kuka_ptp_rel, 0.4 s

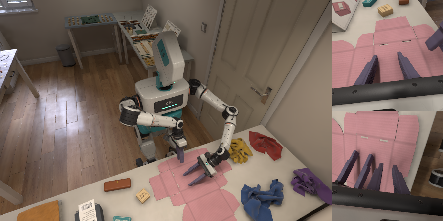R joints 124 12 -120 121 -93 61 20, 405 -39 60, 37 -2 -93, -93 5 -37, 26. L joints 76 28 -90 76 -53 48 -66, 522 -49 19, -4 -80 -60, -100 5 0, 56. Torso joints 272. Base. Camera 895 -398 1054, -65 32 -69, 43 90 2

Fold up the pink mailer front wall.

R: PTP_REL {A1 -8.18, A2 2.98, A3 3.45, A4 -16.86, A5 19.89, A6 5.80, A7 -25.36}
R: GRIP(8.5)
L: PTP_REL {A1 0.03, A2 0.08, A3 -0.02, A4 0.16, A5 -0.04, A6 -0.07, A7 0.06}
